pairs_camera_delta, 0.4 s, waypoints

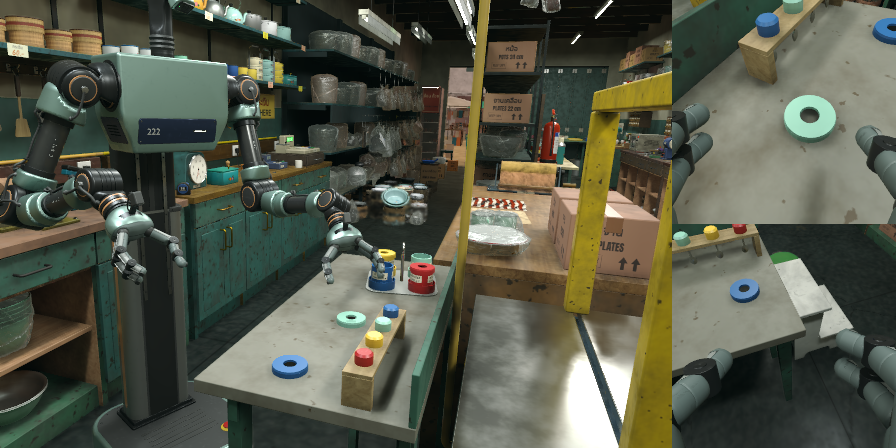R -335 81 917, 65 69 -33, -58 17 -80, 74, tips 0 -46 146, 12 45 146, -12 45 147. L 46 118 1142, 22 72 -65, -97 14 -18, 105, tips 0 62 146, 12 -61 147, -12 -61 147. Base. Camera 461, 3 -97 -23

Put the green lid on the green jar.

R: position x=+0 y=+0 z=+0 grip=+1 thumb thumb_x=+0 thumb_y=-1 thumb_z=+0 index index_x=+0 index_y=+0 index_z=+0 | L: position x=-15 y=+25 z=-43 rotation rx=-0.8 ry=+5.3 rz=+1.1 grip=-1 thumb thumb_x=+0 thumb_y=+0 thumb_z=+0 index index_x=+0 index_y=+0 index_z=+0 middle middle_x=+0 middle_y=+0 middle_z=+0 | base forward=+0 left=+0 turn_left=+0.0
